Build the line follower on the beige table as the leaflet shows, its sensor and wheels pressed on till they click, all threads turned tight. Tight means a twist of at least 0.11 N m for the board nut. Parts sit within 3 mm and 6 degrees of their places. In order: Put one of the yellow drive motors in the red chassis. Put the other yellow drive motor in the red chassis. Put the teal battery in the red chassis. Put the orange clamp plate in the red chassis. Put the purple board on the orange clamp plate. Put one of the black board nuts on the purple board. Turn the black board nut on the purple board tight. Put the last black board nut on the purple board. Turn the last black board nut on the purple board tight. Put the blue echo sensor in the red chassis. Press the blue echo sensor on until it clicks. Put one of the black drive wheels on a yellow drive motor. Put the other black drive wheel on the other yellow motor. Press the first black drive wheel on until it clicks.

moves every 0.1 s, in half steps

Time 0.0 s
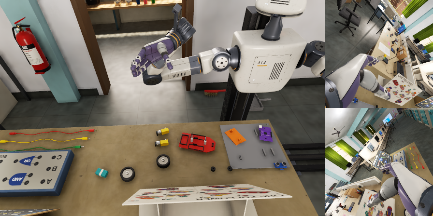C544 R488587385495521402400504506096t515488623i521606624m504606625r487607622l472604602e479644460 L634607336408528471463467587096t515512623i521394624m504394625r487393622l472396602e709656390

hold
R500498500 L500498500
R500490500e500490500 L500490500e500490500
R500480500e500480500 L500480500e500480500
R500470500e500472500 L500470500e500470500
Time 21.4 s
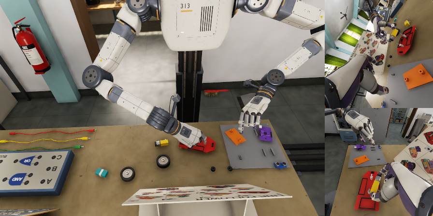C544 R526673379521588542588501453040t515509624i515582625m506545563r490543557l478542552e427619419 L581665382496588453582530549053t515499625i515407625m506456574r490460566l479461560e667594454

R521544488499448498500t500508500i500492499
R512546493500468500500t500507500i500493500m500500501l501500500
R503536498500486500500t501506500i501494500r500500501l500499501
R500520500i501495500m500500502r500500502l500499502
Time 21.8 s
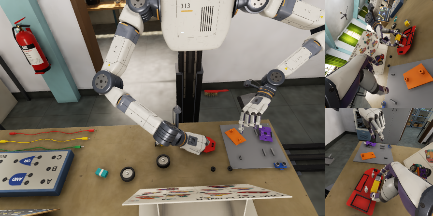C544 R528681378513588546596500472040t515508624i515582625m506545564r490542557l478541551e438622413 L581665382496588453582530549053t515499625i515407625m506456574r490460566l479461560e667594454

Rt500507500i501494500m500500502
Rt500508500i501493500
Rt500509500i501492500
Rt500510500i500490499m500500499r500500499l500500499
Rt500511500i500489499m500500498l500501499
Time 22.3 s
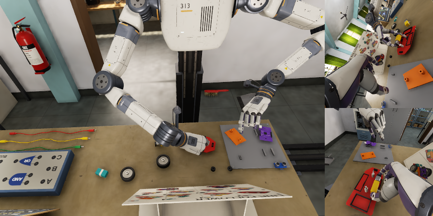C544 R528681378513588545596500472040t515509624i515583626m506545565r490542558l478541553e439622413 L581665382496588453582530549053t515499625i515407625m506456574r490460566l479461560e667594454

Rt501512500i501488499r499501498
R498504497500502500500t501511499m500500498l500501499
R497506495i501489499
R497506495503502501500t501512499
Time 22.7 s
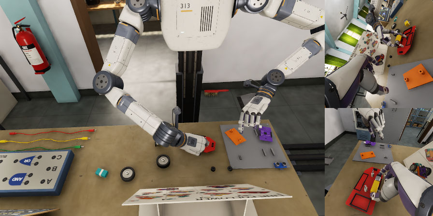C544 R528682378513588545596500471040t515509624i515582625m506545563r489543556l478542551e439622413 L581665382496588453582530549053t515499625i515407625m506456574r490460566l479461560e667594454

R498504497503502501500t501510500
Rt501509500i501491500
Rt500508500i501492500
Rt500507500i501493500m500500501
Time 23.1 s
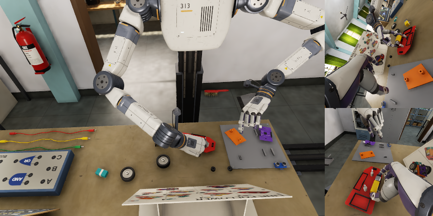C544 R527683377514588546596501470040t515509624i515582626m506545563r489543556l478542551e439622413 L581665382496588453582530549053t515499625i515407625m506456574r490460566l479461560e667594454

Rt500510499i500491499r500500501
Rt501513500i501488499
Rt501514499i501487498r501500500
Rt500512500i501488499m500500499r500500499
Rt500510499i500490499
R499500498502500499500t500509500i500491500
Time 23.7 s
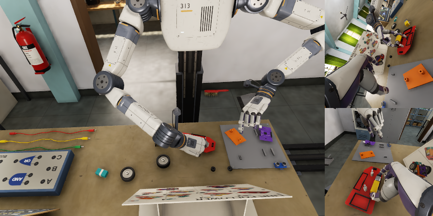C544 R527683377513588546596501470040t515509625i515582625m506545563r490543556l478542551e439622413 L581665382496588453582530549053t515499625i515407625m506456574r490460566l479461560e667594454

R499502498
R499508498t500508500i501492500
R500512500t500510499i501491499
R500512500t501514499i502487499
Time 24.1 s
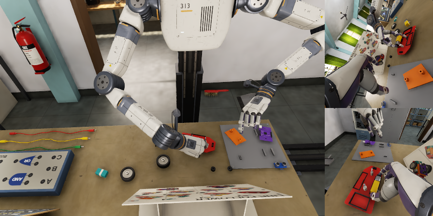C544 R527684377514587547596501470040t515509625i515582626m506545563r490543556l478542551e440623413 L581665382496588453582530549053t515499625i515407625m506456574r490460566l479461560e667594454

R501510502t501516499i502485498
R500508500t501513500i501487499
R500506500t501511500i501489499
Rt501510499i501490499
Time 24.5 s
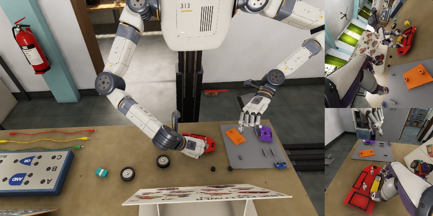C544 R527686377514587547596501470039t515509625i515582625m506545563r490543556l478542551e440623414 L581665382496588453582530549053t515499625i515407625m506456574r490460566l479461560e667594454

hold
Rt500512499i500489499
Rt500511499i500490499
Rt501509500i500491500
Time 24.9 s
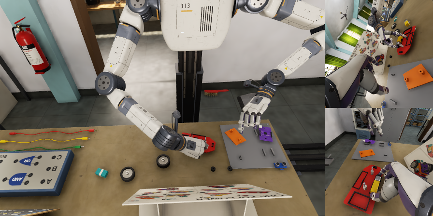C544 R527686377514587547596501470040t515509624i515582625m506545563r490543556l478542551e440623414 L581665382496588453582530549053t515499625i515407625m506456574r490460566l479461560e667594454

Rt501508500i501493500
Rt501505500i501495500m500500501 L496500500499500498500
Rt500502500i500498500m500500501 L476498502497504495500
Rt500499500i500501500m500500499 L450496505494508490500
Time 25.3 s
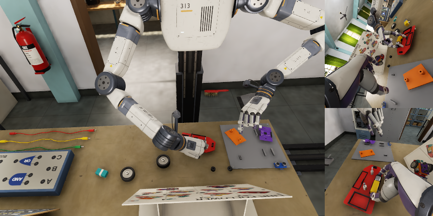C544 R527686377514587547596501470040t515508624i515583626m506545563r490543556l478542551e440623414 L579665382497588452583529548053t515499625i515407625m506456574r490460566l479461560e667595453

Rt500497500i500503500m500500499 L420496509494512485500
Rt500495500i500505500 L400500510493512483500
Rt500494500i500508500m500499505r500498503l501498503 L387502511494512485500e440580435
R498494501t500497500i500505500m500499506r500497504l500499503 L383504513494512485500
